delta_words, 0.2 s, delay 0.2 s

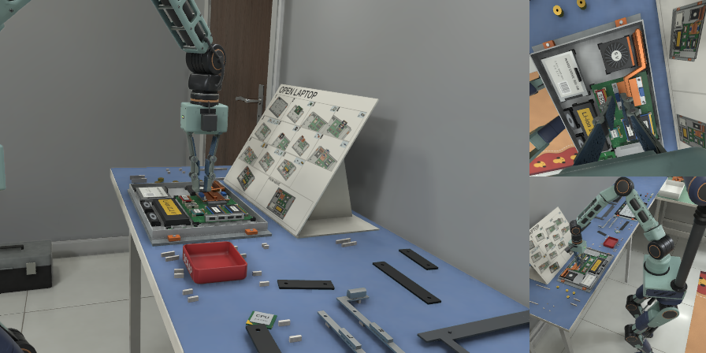R -128 280 1066, 0 100 1, 92 0 39, 15. Base. Camera 329, 2 23 97, 100 -7 0

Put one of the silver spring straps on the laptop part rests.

R down 13 away 1 tipaway 0 B500500500
